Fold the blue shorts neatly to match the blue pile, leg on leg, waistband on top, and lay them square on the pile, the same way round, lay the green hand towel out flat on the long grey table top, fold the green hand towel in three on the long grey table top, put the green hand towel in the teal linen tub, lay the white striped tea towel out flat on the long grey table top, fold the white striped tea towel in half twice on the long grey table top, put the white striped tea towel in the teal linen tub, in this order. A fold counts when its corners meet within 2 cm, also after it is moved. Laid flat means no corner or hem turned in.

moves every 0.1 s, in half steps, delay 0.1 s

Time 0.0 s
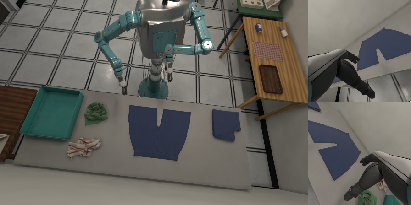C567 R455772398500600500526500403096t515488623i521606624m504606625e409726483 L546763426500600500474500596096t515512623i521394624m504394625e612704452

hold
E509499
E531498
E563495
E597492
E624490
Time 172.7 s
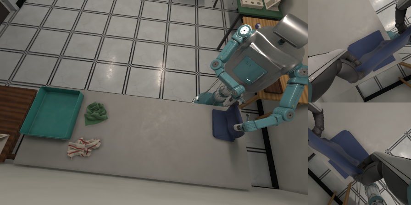C567 R699783367580559489441580496005t515538624i522557625m505558625e650745441 L701783320580559514560420499005t516460622i521441625m505440624e744730331

R559504496500518497500e506486481 L528504495501518498500e523492488
R544504496501514498500e504486483 L521502497501514498500e519490490
R524502497e504492490 L511502499
R507500498500502500500t502516494e501496496
R499498502
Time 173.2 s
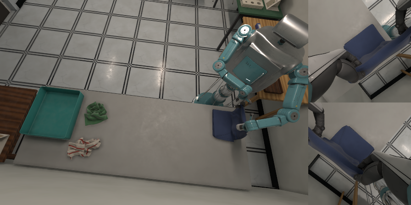C567 R711784365579558480441581503005t515538624i522557625m505558625e652742437 L707784318581558505558419492005t516460622i521441625m505440624e749729328

R499498502
L500498500
hold
hold
hold
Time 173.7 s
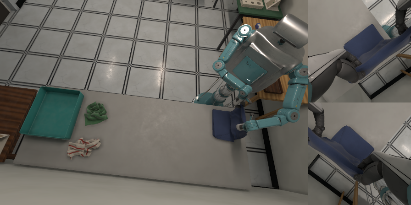C567 R711783365579558479441581503005t515538624i522557625m505558625e652742437 L707784318582558505558419492005t516460622i521441625m505440624e749729328

hold
hold
hold
hold
hold
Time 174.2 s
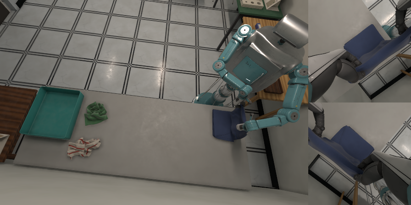C567 R711784365579558479441581503005t515538624i522557625m505558625e652742437 L707783318581558505558419492005t516460622i521441625m505440624e749729328

hold
hold
hold
hold
hold
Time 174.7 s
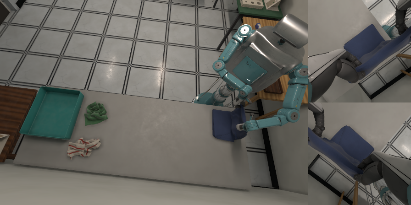C567 R711784365579558479441581503005t515538624i522557625m505558625e652742437 L707783318581558505558419492005t516460622i521441625m505440624e749729328

hold
hold
hold
hold
hold
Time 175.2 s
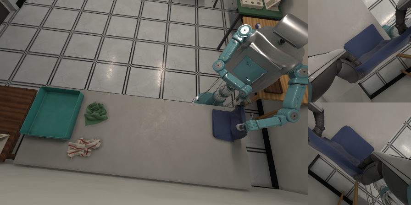C567 R711784365579558479441581503005t515538624i522557625m505558625e652742437 L707783318581558505558419492005t516460622i521441625m505440624e749729328

hold
hold
hold
hold
hold
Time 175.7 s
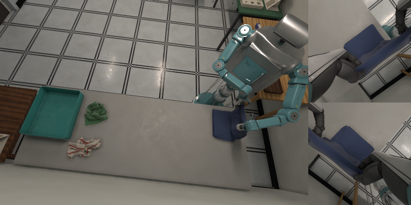C567 R711784365579558479441581503005t515538624i522557625m505558625e652742437 L707783318581558505558419492005t516460622i521441625m505440624e749729328

hold
hold
hold
hold
hold
R510500501500500497500 L510500498500500497500
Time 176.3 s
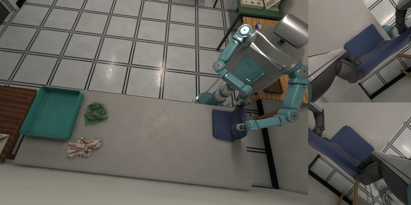C567 R711784365579558479441581503005t515538624i522557625m505558625e652742437 L707783318581558505558419492005t516460622i521441625m505440624e749729328

R523500498500500494500e502494494 L522500496
R535498496499500492500e503488487 L535500493500500494500e524492491
R545498494499500492500e506484481 L543498493499500492500e529484488
R552500495499500489500e511488481 L551498494499500489500e533488489
R555500495499500489500e522498484 L556500493499500489500e536494492
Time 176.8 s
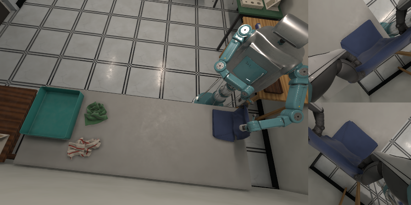C567 R720783364582553479446584503005t515538624i522557625m505558625e653740434 L715783317584554504554416492005t516460622i522441625m505440624e754727326

R559500493499500489500e530506487 L559500493499500489500e538492493
R559500493499500489500 L558500492499500489500e535482491
R553500494499500489500 L555500492499498489500e532482491
R546500495498500490500 L549500492499498489500
R538500496499500492500 L538500496499500492500
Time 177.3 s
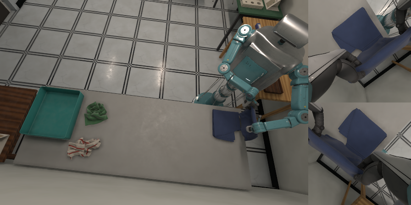C567 R734783362587544479455589502005t515538624i522557625m505558625e660741431 L730783315589545504545411493005t516460622i522441625m505440624e764724324

R528498495500500494500 L527500497500500494500
R517498499 L515500498
R504502501498502499500
R497506500 L497504500
R494510500500500500500 L494510500
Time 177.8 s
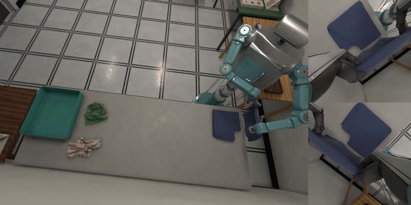C567 R740783361588541478458591502005t515538624i522557625m505558625e665742430 L735783314591542504542410493005t516460622i522441625m505440624e768723324

R493516502 L494516500
R490520502 L492520501
R487524502 L486524501
R485524502499500502500 L485524502499500502500
R483524501500500503500 L483524501
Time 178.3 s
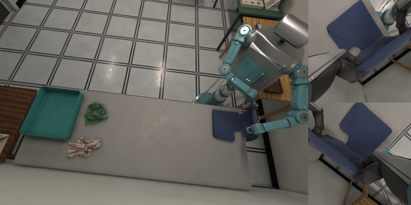C567 R738788362588541478458591502005t515538624i522557625m505558625e664744431 L733788315591542504542409493005t516460622i522441625m505440624e765725324

R483524501 L483524501500502503500
R482524503 L480522501
R479522503 L479520503500500503500
R476520503500500503500 L477520502
R476518503 L477520502
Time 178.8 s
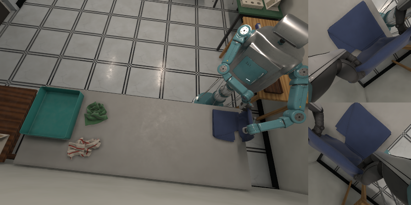C567 R733794362588543478457590502005t515538624i522557625m505558625e663746434 L728794315590543504544410493005t516460622i522441625m505440624e760729326

R476518503 L476518503
R476516503 L475516502500500503500
R476514503500500503500 L475514502
R473514503 L473514503500500503500
R473514503 L473514503
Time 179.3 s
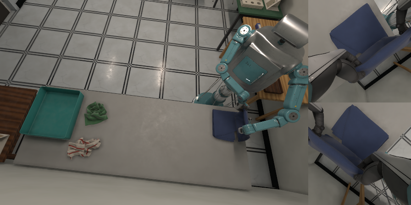C567 R726799363587545478454589502005t515538624i522557625m505558625e660747436 L721799316589545504545411493005t516460622i522441625m505440624e753731328

R473514503 L472512502500500503500
R473512503500500503500 L472512502
R472512502 L473510500500500503500
R475510502e486494504 L475510502
R476508503 L476508503500502503500
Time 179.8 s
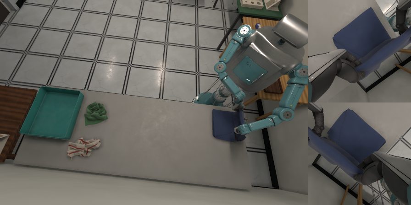C567 R719803363586546479453588502005t515538624i522557625m505558625e657747438 L714802316588547505547412493005t516460622i522441625m505440624e745733331

R479504503500500503500 L480506501
R485504502 L486504501499500502500
hold
L497500500
hold
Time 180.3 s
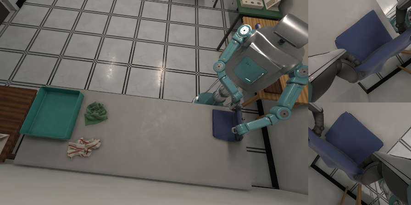C567 R715804364585547479452588502005t515538624i522557625m505558625e655747439 L710804317588548504548412493005t516460622i522441625m505440624e741733334

hold
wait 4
R494504500 L494504500
R489508501 L489508501
R480512501 L480514501502500501500
R475516502500500503500 L475516502
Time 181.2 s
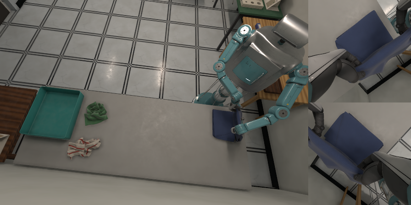C567 R713805364586547479452588502005t515538624i522557625m505558625e655747439 L708805317588548504548413493005t516460622i522441625m505440624e739734334

R470518503 L473516503
R473518503 L475516502499500502500
R479514503 L477516502
R485510502 L483512501
R492506501
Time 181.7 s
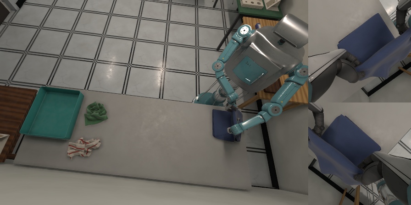C567 R707809365585548479451587502005t515538624i522557625m505558625e653747441 L702809318587549505549413493005t516460622i522441625m505440624e729734341

R497502500 L497500500
hold
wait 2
R500500500 L500500500
R504500501 L504500498 B501498500
R510500501 L510500498 B503497500
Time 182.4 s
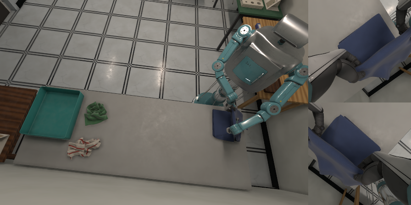C567 R706810365585548479451587502005t515538624i522557625m505558625e653748441 L701810318587549504549413493005t516460622i522441625m505440624e726734343

R514500499 L513500501 B505495500
R517500499 L517500499 B506494500
R520500499 L521500497 B507493499
R525500498 L525500498 B508492499
R528500498 L527500500 B509491500
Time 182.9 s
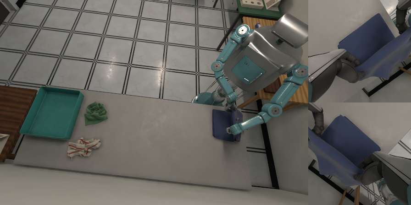C567 R706810365585548479451587502005t515538624i522557625m505558625e651748441 L702810318587549504549413493005t516460622i522441625m505440624e729735339

R530500499 L528500498 B510490500
R531500498 L531500498 B511489499
R531500498 L534498498 B511489499
R533498499 L534498498 B511489500
R534498498 L534500498 B511489500
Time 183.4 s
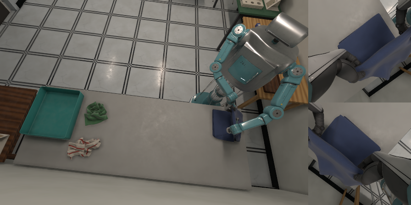C567 R706810365585548478451587502005t515538624i522557625m505558625e648749440 L701810318587549504549413493005t516460622i522441625m505440624e731736335

R533500499 L534500498 B511489499
R530500499500498500500 L531500498e533492486 B510489499
R528500498 L528500498 B509490499
R528500498e513494488 L525498498 B509491500
R523500498e511494491 L524500497 B508492500
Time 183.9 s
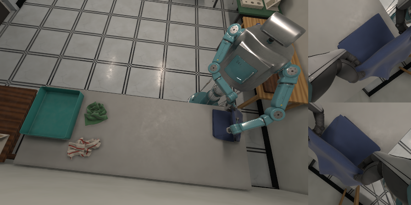C567 R706810365585548479451587502005t515538624i522557625m505558625e645749438 L701810318587549504549413493005t516460622i522441625m505440624e732735332

R518500497 L521500497 B507494500
R516500500 L514500499 B505495499
R513500500 L511500499 B504496500
L507500501
hold
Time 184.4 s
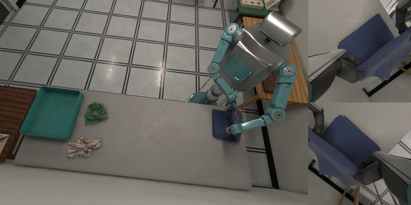C567 R706810365585549479451587502005t515538624i522557625m505558625e643749437 L701810318587549504549413492005t516460622i522441625m505440624e732734332

L501500498
hold
R500498500
hold
hold
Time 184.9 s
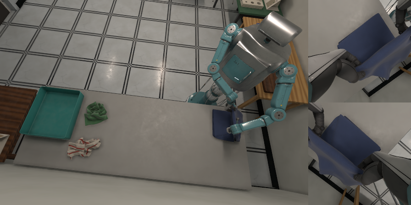C567 R706810365585549479451587502005t515538624i522557625m505558625e643749437 L702810318587549504549413492005t516460622i522441625m505440624e732734331

hold
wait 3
Re493508499 L500498500e504506495
R500498500e491514498 Le509510492
Re489518498 Le511512491
Re487518497 Le511512491
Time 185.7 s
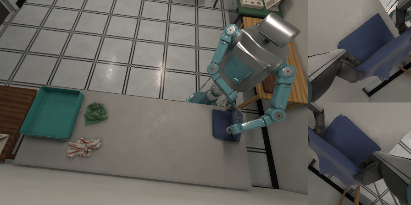C567 R707810365585549479451587502005t515538624i522557625m505558625e642750436 L702810318587549504549413493005t516460622i522441625m505440624e733736331

Re485522495 Le511516491
Re485524495 L500498500e512518489
Re484526494 Le512520489
Re485528493 Le510522488
R500498500e485530493 Le510524488
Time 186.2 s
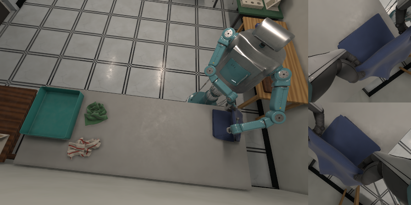C567 R706810365585549479451587502005t515538624i522557625m505558625e639756435 L702810318587549504549413493005t516460622i522441625m505440624e736740328

Re485530493 Le510526488
Re485530490 Le510526488
Re485530490 Le508526488
Re488532490 Le508526488
Re488532490 Le508526488
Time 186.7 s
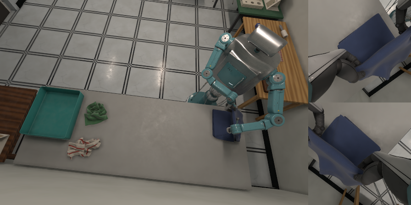C567 R706809365585549479451587502005t515538624i522557625m505558625e635764433 L702810318587549504549413493005t516460622i522441625m505440624e739747325

Re489532488 Le508528488
Re488530487 Le506528490
Re489530485 Le506528490
Re489530485 Le504528490
Re492530485 Le504528490
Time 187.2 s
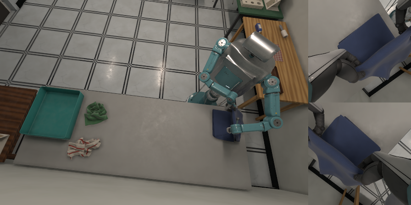C567 R706809365585549479451587502005t515538624i522557625m505558625e632772429 L702810318587549504549413493005t516460622i522441625m505440624e741754322

R500500500e492530485 Le504528490
Re493526486 Le502524491
Re495520490 Le501520493
R500500500e497516492 L500502500e500516494
Re497514495 Le498512496
